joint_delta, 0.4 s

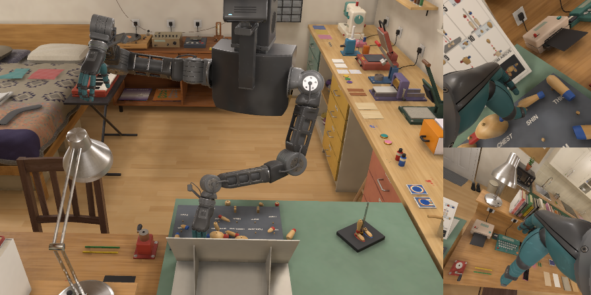R joints 107 79 -67 103 -93 95 -156, 479 -434 610, 0 0 -100, 100 0 0, 96, tips 15 -12 123, 21 106 124, 4 106 125, -13 107 122. L joints 23 -1 -55 78 -13 -70 65, 507 -82 45, 1 -8 -100, -100 -9 0, 19, tips 15 -23 124, 15 -70 126, 7 -44 74, -10 -40 66. Torso joints 762. Base. Camera 1615 354 1186, -82 -25 -52, -29 96 0

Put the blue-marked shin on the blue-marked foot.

Rt500500500 L517497476475507510529499t500501500i500500500m500500500r500500500
